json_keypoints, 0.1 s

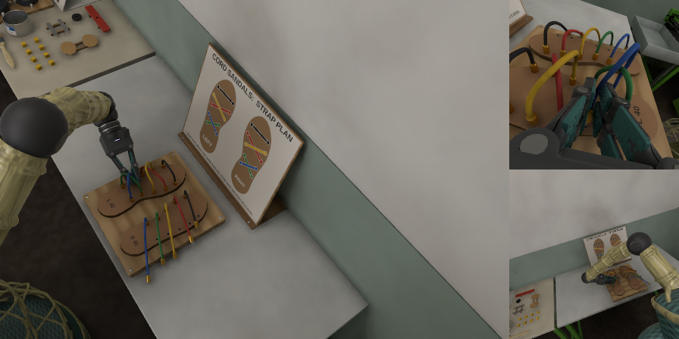R 637 37 75, -2 -85 -53, -100 2 0, 9. Base. Camera 457 -715 1206, 37 43 -82, 83 -55 8
{"arm": {"points": [638.7, 139.5, 138.1, 651.0, 37.2, 74.9, 622.0, 37.8, 75.0]}, "base": [0.0, 0.0, 0.000]}

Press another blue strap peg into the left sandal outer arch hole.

{"arm": {"points": [638.1, 145.1, 136.4, 646.2, 43.2, 72.8, 625.8, 43.6, 72.8]}}
